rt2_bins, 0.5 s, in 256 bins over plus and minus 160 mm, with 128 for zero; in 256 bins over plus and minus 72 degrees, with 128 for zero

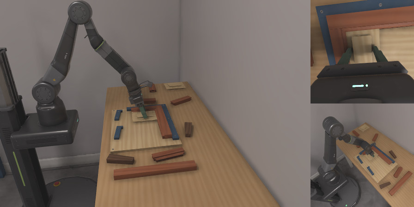R 554 -70 40, 31 -1 -95, -1 -100 0, 68. Base. Camera 465 -1267 655, 11 90 -43, 99 -14 -3

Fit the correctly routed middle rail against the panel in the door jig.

0 128 129 142 128 128 128 101 128 128 128
